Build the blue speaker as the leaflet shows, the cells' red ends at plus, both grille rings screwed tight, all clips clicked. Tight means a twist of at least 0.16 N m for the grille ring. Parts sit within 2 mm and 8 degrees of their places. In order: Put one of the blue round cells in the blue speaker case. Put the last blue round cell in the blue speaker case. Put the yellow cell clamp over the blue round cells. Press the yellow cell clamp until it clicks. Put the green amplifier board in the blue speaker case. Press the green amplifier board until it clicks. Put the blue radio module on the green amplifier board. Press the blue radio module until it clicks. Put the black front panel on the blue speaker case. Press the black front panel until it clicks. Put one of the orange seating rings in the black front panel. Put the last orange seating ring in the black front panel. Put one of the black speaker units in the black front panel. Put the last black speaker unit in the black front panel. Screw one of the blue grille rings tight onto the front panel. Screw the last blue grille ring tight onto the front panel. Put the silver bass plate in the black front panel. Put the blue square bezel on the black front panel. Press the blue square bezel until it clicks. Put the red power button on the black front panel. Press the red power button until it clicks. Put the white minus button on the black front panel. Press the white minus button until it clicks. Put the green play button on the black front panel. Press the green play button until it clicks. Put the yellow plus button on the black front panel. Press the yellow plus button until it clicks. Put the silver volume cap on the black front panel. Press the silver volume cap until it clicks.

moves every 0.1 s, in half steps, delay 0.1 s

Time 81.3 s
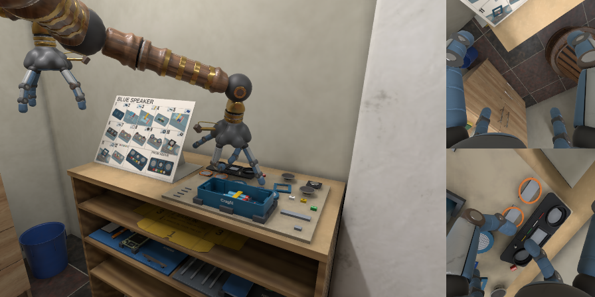C517 R503582458489596526560486579026t500477663i646500658m500523663r356499659e417480409 L359531468500600500595500470196t500610679i610500679m500390679r390500679e264452425

R482484480
R490490487
hold
hold
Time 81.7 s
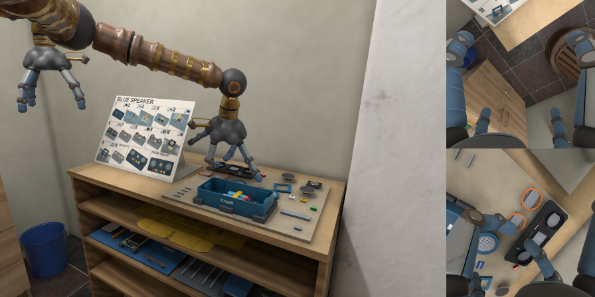C517 R500579455489596526560486579026t500477663i646500658m500523663r354500657e414479408 L359531468500600500595500470196t500610679i610500679m500390679r390500679e265452425

hold
R507488495500494500500e509510502
R515480491498486499500e519508505
R533488485497470497500
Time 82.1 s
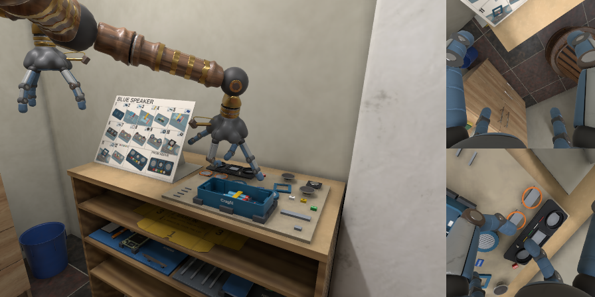C517 R501578455488596525557486581026t500477663i646500658m500523663r354500657e414479408 L359531468500600500595500470196t500610679i610500679m500390679r390500679e265452425

R551500482495452496500
R559510479493442496500
R557512477492436494500
R550514477494434492500
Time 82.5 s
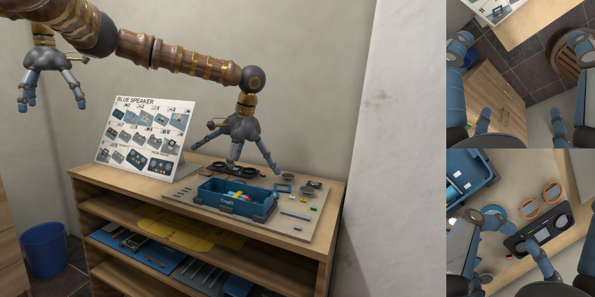C517 R514579450483598513515489598026t500477663i646500658m500523663r354500657e429485411 L360531468500600500595500470196t500610679i610500679m500390679r390500679e265452425

R543512479495432491500
R538510479498432490500e529544496
R535510477499432489500e518542494
R533510475499432489500e515536494
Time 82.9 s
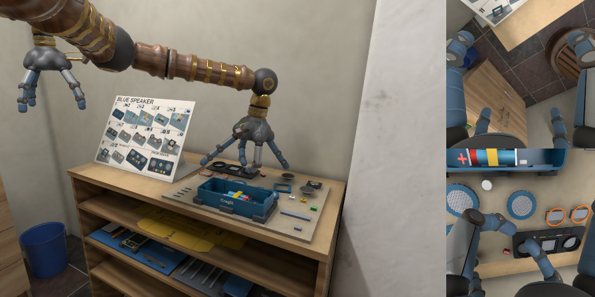C517 R522582445487599502462493592026t500477663i646500658m500523663r354500657e435493410 L359531468500600500595500470196t500610679i610500679m500390679r390500679e264452425

R530508476500432490500
R526508475503430490500
R524510473503430490500
R522510474503432490500
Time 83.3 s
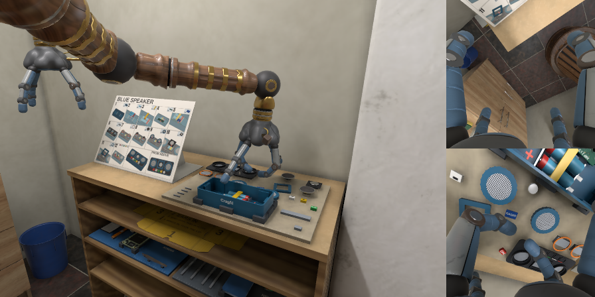C517 R529584440494600498419496559026t500477663i646500658m500523663r354500657e435499409 L359531468500600500595500470196t500610679i610500679m500390679r390500679e264452425

R519512474505438491500
R515516481505452494500e496534489
R510520485504470495500
R505514491501486498500
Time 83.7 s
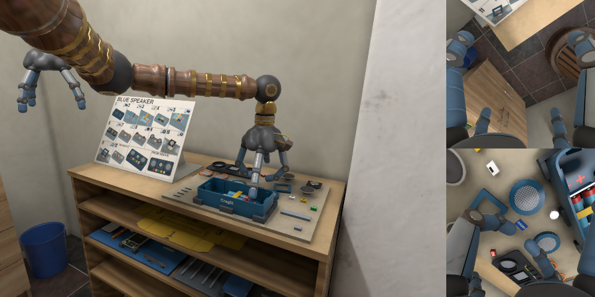C517 R532588436500600500403500524026t500477663i646500658m500523663r354500657e433506407 L359531468500600500595500470196t500610679i610500679m500390679r390500679e264452425

hold
R501498498
hold
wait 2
R500514497502502504500
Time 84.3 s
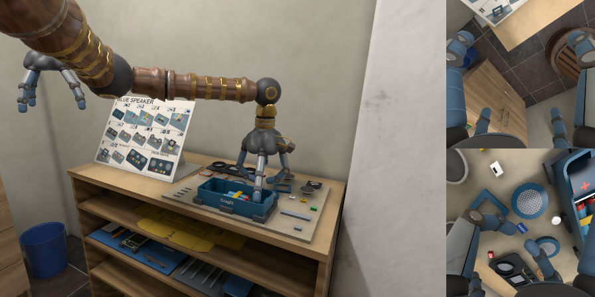C517 R532588436500600500403500523026t500477663i646500658m500523663r354500657e433506407 L359531468500600500595500470196t500610679i610500679m500390679r390500679e264452425

R497528497503502505500
R497528497502500504500
R498520499
hold
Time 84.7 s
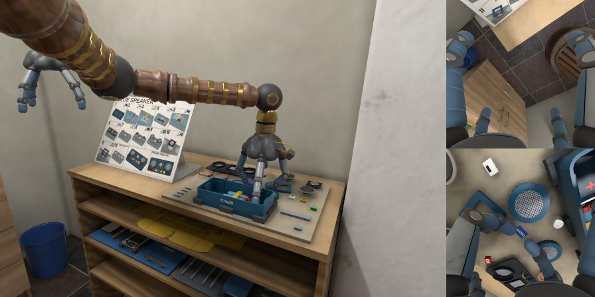C517 R531593436497600501403497524026t500477663i646500658m500523662r354500657e435508406 L359531468500600500595500470196t500610679i610500679m500390679r390500679e264452425

R501506496m500500501
hold
hold
hold
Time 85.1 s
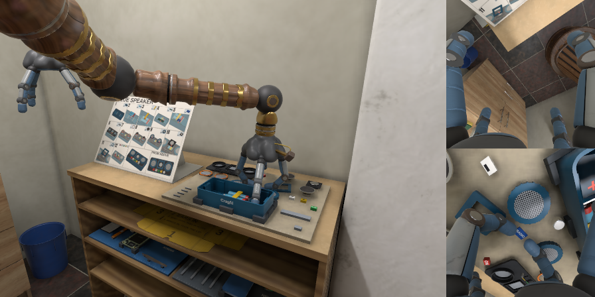C517 R531593436497600501403496523025t500478663i646500658m500522662r354500657e435508406 L359531468500600500595500470196t500610679i610500679m500390679r390500679e265452425

Rm500502502
hold
Rt500505500m500496501
R503504497
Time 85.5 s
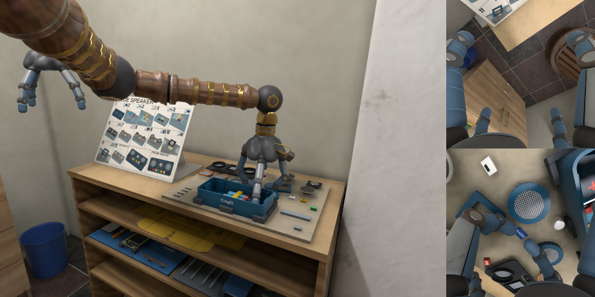C517 R531593436497600501403496523024t500478663i646500658m500522662r354500657e435508406 L359531468500600500595500470196t500610679i610500679m500390679r390500679e265452425

R503502497t500505500
Rt500505500m500495500
Rt500505500m500495500
R501502496t500505500m500495500
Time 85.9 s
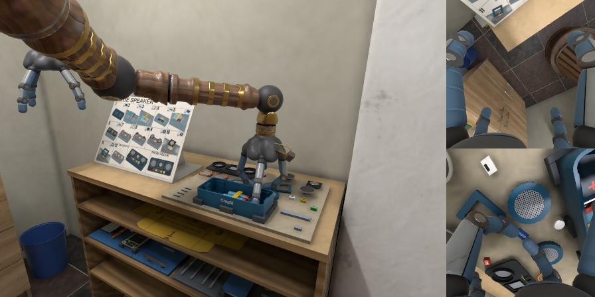C517 R531593437496600501403496523013t500485663i646500658m500517663r354500657e435508406 L359531468500600500595500470196t500610679i610500679m500390679r390500679e265452425

R501494496t500505500m500495500
R501482496t500505500m500496500
R501458496500494500500t500505500m500495500
R499430492500484500500t500504500m500495500
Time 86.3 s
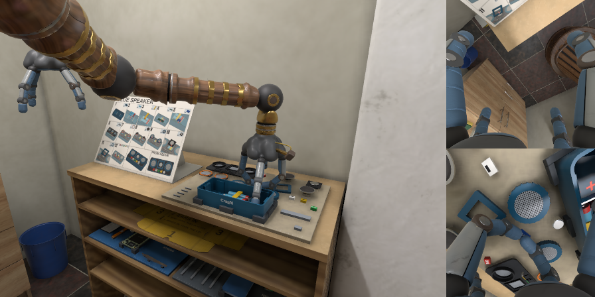C517 R531591436497600501403496523001t500491663i646500658m500511663r354500657e434506407 L359531468500600500595500470196t500610679i610500679m500390679r390500679e264452425

R496424483500468500500t500501500m500498500
R492436475500446500500t500502498i499500501m500496497r501500501e490496500
R491460470500430500500t500505496i493500505m500493494r504500504
R490484465498424499500t500506495i492500506m500491493r509500507
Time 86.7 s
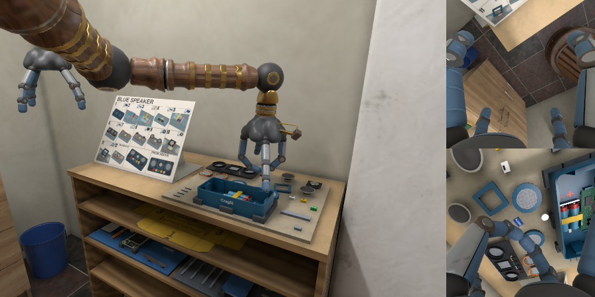C517 R530576432497600501400497491000t500493663i645500658m500509663r354500658e431503407 L359531468500600500595500470196t500610679i610500679m500390679r390500679e264452425

R488498464498424499500t500503498i492500506m500497498r509500507
R486506463499424502500t500502499i492500505r508500506
R485508464499422502500t500501499i494500504m500498498r508500505e488540483
R484508463500422500500i496500503e482548478
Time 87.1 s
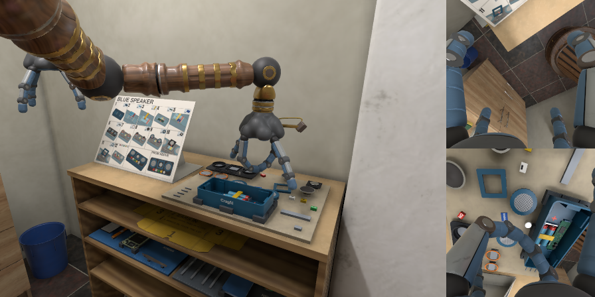C517 R527576425497600498423497436000t500493663i634500666m500509663r364500666e426511404 L359531468500600500595500470196t500610679i610500679m500390679r390500679e264452425

R482506462500424500500
R479506462500424500500i498500502
R478506464500424500500r499500500
R480504465500424500500i499500501e477518484
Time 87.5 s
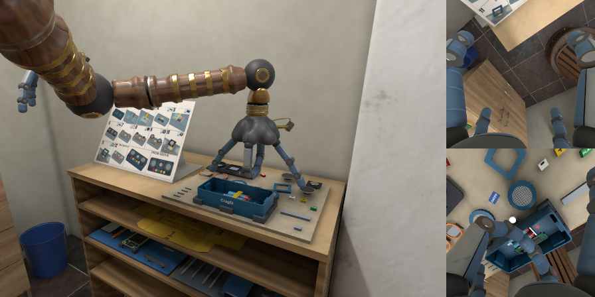C517 R522577417500600497473497404000t500493663i632500668m500509662r370500669e421521398 L359531468500600500595500470196t500610679i610500679m500390679r390500679e264452425

R481504466497424500500m500498498e477510487
R480504468497424500500e480522481
R483504468500422500500e476510488
R484506469500422500500t500501499e479510488
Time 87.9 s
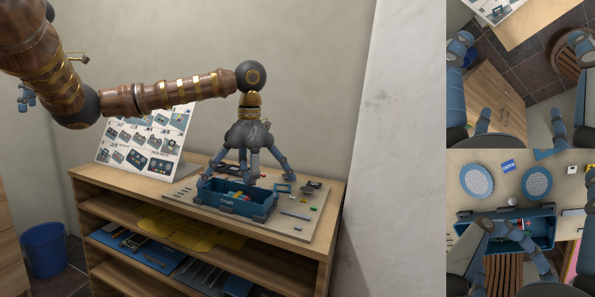C517 R518578410502600497533497406000t500493663i631500669m500509662r369500669e415524394 L359531468500600500595500470196t500610679i610500679m500390679r390500679e265452425

R484510472499424502500e479506488
R484518472499426502500e480510486
R487526479500438500500e484524479
R493536484500458500500
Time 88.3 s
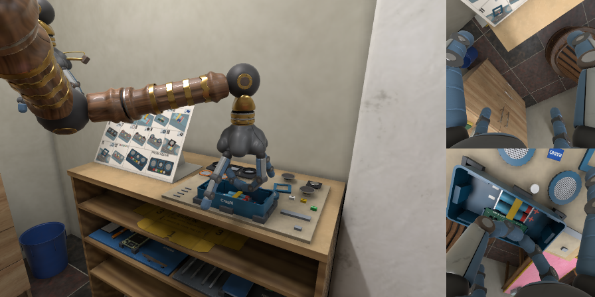C517 R514581404503600499579497439000t500493663i631500669m500509662r369500669e410528390 L359531468500600500595500470196t500610679i610500679m500390679r390500679e265452425

R498530490500478500500
R499514494500492500500
hold
hold
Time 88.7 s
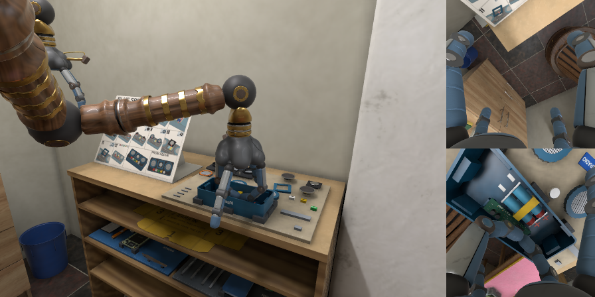C517 R513586403503600499588496452000t500493663i631500669m500509662r369500669e409531387 L359531468500600500595500470196t500610679i610500679m500390679r390500679e265452425

R504480501
R509462508t500496499i504500497m500502499r496500497
R522462526500496503500t500489500i510500493m500510500r490500492
R536470551500490503500t500484501i514500489m500514501r486500489
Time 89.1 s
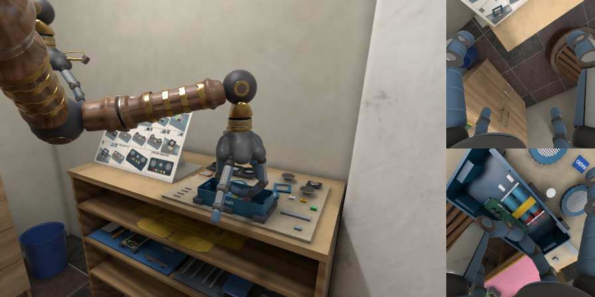C517 R514581405503600499588497452000t500491662i633500668m500510661r367500668e412528391 L359531468500600500595500470196t500610679i610500679m500390679r390500679e265452425

R545480568502484504500
R547490578502480504500
R545498584503478505500
R542508581505478504500
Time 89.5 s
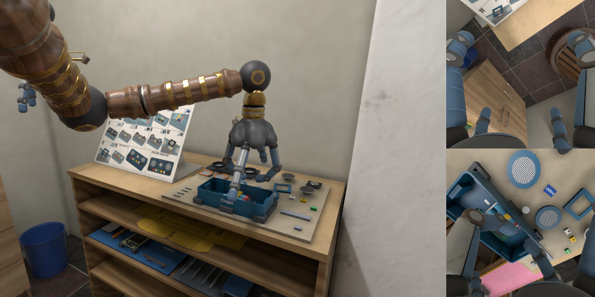C517 R524578421500600499593500464027t500476663i645500658m500523663r355500658e426522399 L359531468500600500595500470196t500610679i610500679m500390679r390500679e265452425

R536524569505482504500t500501500
R529536553503488503500m500499500
R517544530504494501500
R507542511
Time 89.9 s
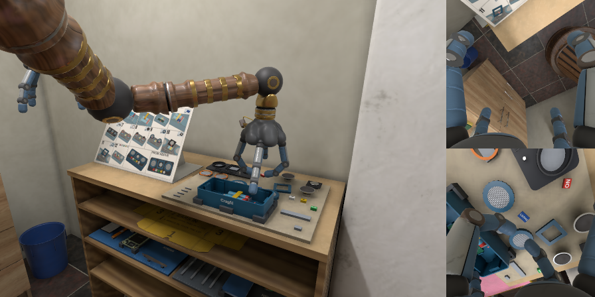C517 R531584435496600500597504476026t500477663i646500657m500523663r354500658e436521401 L359531468500600500595500470196t500610679i610500679m500390679r390500679e264452425

R500526500
hold
hold
hold
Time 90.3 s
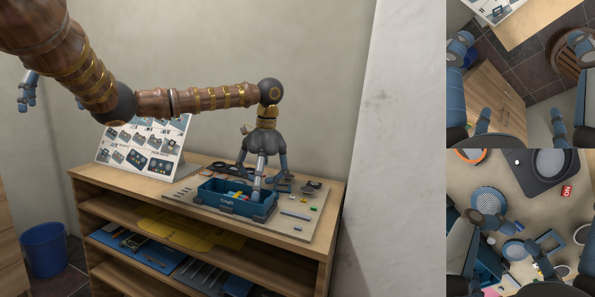C517 R531588436497600501597504476026t500477663i646500657m500522663r354500658e436522400 L359531468500600500595500470196t500610679i610500679m500390679r390500679e264452425

R501478498500502500500
R500454503501508498500
R498440509504526498500
R494438513507546498500
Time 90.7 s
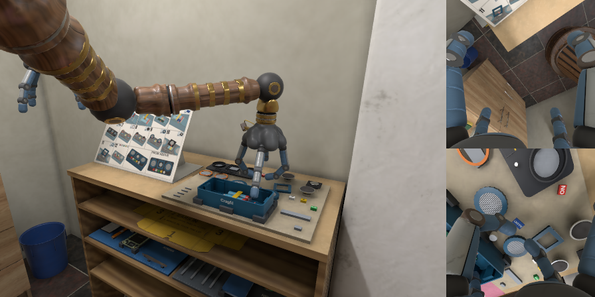C517 R531582437498600502595503470026t500477663i646500657m500522663r354500658e434518402 L359531468500600500595500470196t500610679i610500679m500390679r390500679e264452425

R493446505507560495500
R495460491507568495500
R496470476508570494500
R500474466505570491500
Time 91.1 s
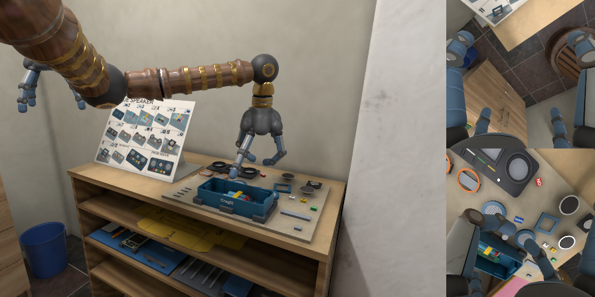C517 R530571438504600508571503430026t500477663i646500657m500522663r354500658e426510404 L359531468500600500595500470196t500610679i610500679m500390679r390500679e264452425

R503478458503570490500e467496493
R510478456502570491500e474498494
R520484454502568491500
R528488456500568490500
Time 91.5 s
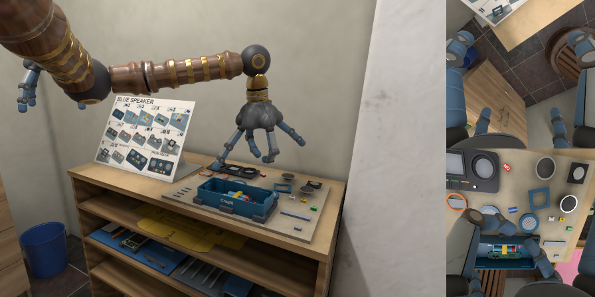C517 R532566429515599506524502403026t500477663i646500657m500522663r354500658e420509403 L359531468500600500595500470196t500610679i610500679m500390679r390500679e265452425

R543492460498568490500
R556498463496566492500
R568508468496564492500
R577518473495562491500
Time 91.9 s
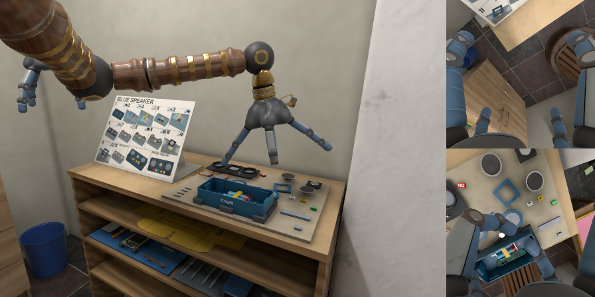C517 R542565420522597495472501404026t500477663i646500657m500522663r354500658e427507405 L359531468500600500595500470196t500610679i610500679m500390679r390500679e265452425

R580532478495554493500
R572544485497544495500
R549548491498526496500e552528494
R522544495500510497500e526528490
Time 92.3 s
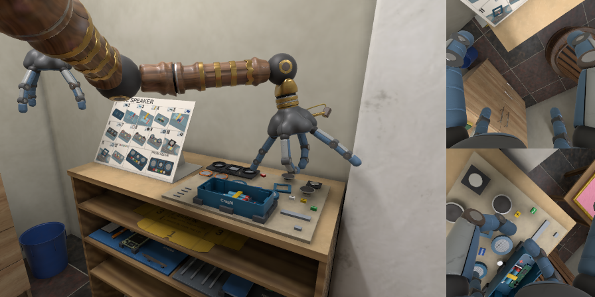C517 R559573416522596482437500422026t500477663i646500657m500522663r354500658e442510406 L359531468500600500595500470196t500610679i610500679m500390679r390500679e264452425

R505526497
R500508497501500498500
hold
R501498498500500500500
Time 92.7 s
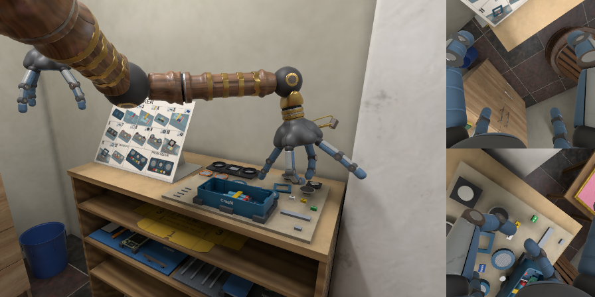C517 R560578416522596481435500424026t500477663i646500657m500522663r354500658e443512405 L359531468500600500595500470196t500610679i610500679m500390679r390500679e264452425

hold
R501502496
R493510486
R482520478
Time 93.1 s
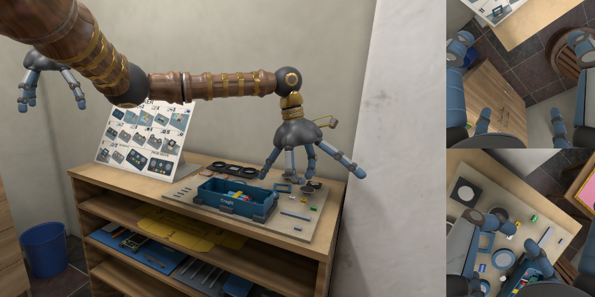C517 R560578415522596481435500424026t500477663i646500657m500522663r354500658e442512405 L359531468500600500595500470196t500610679i610500679m500390679r390500679e264452425

R481524476
R484524479
R493524486
R499520494
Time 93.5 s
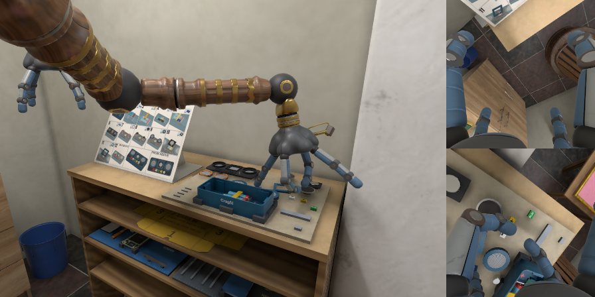C517 R556584411523596481435500424026t500477663i646500657m500522663r354500658e438516403 L359531468500600500595500470196t500610679i610500679m500390679r390500679e264452425

R501512498
hold
R505504509
R510502519
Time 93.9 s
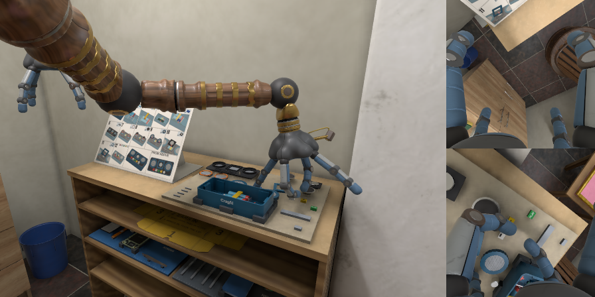C517 R556585411521596483435500424026t500477663i646500657m500522663r353501657e440515403 L359531468500600500595500470196t500610679i610500679m500390679r390500679e265452425

R513504521r501498501
R513502519
R508496512
R506490502r503497503
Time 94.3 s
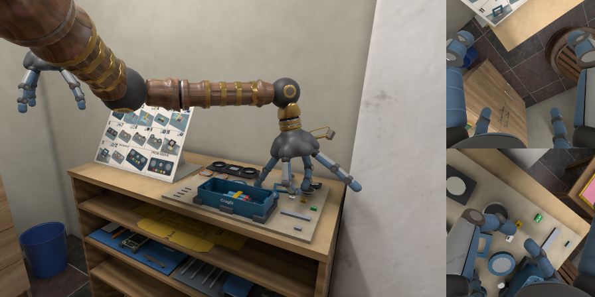C517 R558585416521596482436500423026t500477663i646500657m500522663r352501656e442514404 L359531468500600500595500470196t500610679i610500679m500390679r390500679e264452425

R506480499
R507470504
R515468513r500501500
R523474522
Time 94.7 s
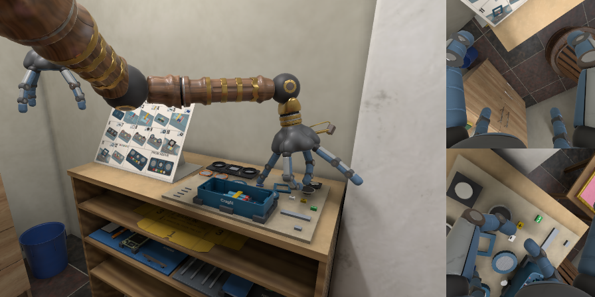C517 R560580417522596481435500424026t500477663i646500657m500522663r355499659e444512405 L359531468500600500595500470196t500610679i610500679m500390679r390500679e264452425

R519484515r499501499
hold
hold
hold
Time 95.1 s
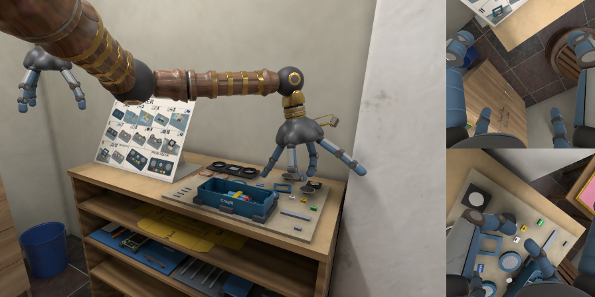C517 R563578420522596481435500424026t500477663i646500657m500522663r355500659e446510406 L359531468500600500595500470196t500610679i610500679m500390679r390500679e264452425

R494488501502506501500
R488480508502516501500
R472490521505534504500
R456506531508552506500
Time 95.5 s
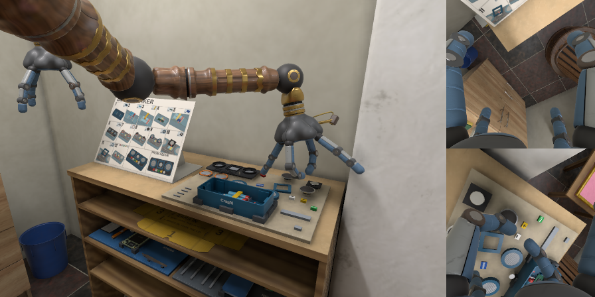C517 R560575422520596480428501430026t500477663i646500657m500522663r356500659e446507407 L359531468500600500595500470196t500610679i610500679m500390679r390500679e264452425

R445516538508564506500e508484506
R441518540509568508500e506486505
R441520540511570506500
R441522540512570505500
